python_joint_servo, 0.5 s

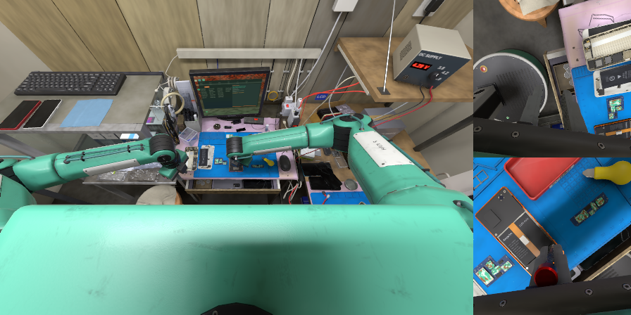R joints 66 17 -106 98 -130 80 -58, 493 -25 62, 21 -14 -97, -50 -87 2, 6. L joints 51 57 -82 127 58 -83 -44, 394 237 136, 0 1 -100, 91 -42 0, 27. Torso joints 742. Base. Head 0 60. Camera 120 2 766, 50 0 -87, 0 -100 0
right.servo_j([1.144, 0.289, -1.845, 1.703, -2.268, 1.404, -1.020])
right.gripper.move(0.006)
left.servo_j([0.885, 0.990, -1.436, 2.209, 1.004, -1.446, -0.769])
left.gripper.move(0.027)
torso.move(0.742)
base.move(0.000, 0.000, 0.000)
head.move(-0.001, 1.049)

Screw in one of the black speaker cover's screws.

right.servo_j([0.989, 0.219, -1.582, 1.489, -2.145, 1.672, -0.125])
right.gripper.move(0.000)
left.servo_j([0.888, 0.990, -1.434, 2.211, 1.009, -1.450, -0.769])
torso.move(0.740)
